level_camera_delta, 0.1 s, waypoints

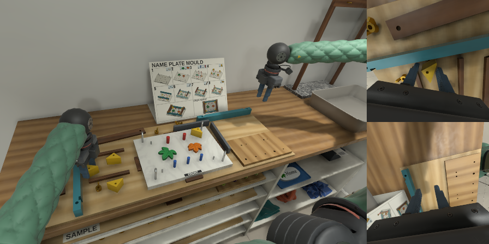R 422 466 858, 0 100 0, 38 0 -92, 33. L -281 606 481, 0 100 0, 5 0 100, 43. Camera 647, 6 60 80, 100 -9 0

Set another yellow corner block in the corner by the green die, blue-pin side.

R501500500 L500500500500500500500
